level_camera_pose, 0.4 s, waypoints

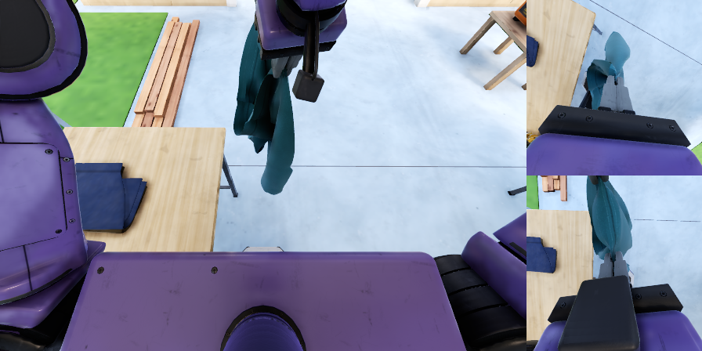R 31 218 310, -11 88 47, 98 0 22, 7. L 1 201 441, -3 99 12, 97 0 23, 4. Base. Head 0 64. Camera 733, 0 90 43, 100 0 0
R508554328489588547598500522007 L500550360497599512597500523004 B500500500 E500500

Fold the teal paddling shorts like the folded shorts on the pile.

R508554327489587547598500522005 L500550360497599512597500523005 B569500501
